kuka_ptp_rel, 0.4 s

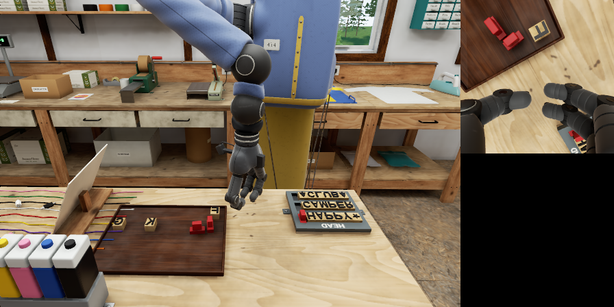R joints 107 18 -123 102 -60 10 10, 739 -30 97, 0 0 -100, -95 31 0, 15, tips 0 -20 159, 15 18 160, -15 18 160. Torso joints 721. Base. Camera 1360 92 554, -87 -23 -44, -25 97 0

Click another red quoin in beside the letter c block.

PTP_REL {A1 0.64, A2 5.35, A3 -4.57, A4 -2.73, A5 2.48, A6 1.24, A7 -36.19}
GRIP(15.2)
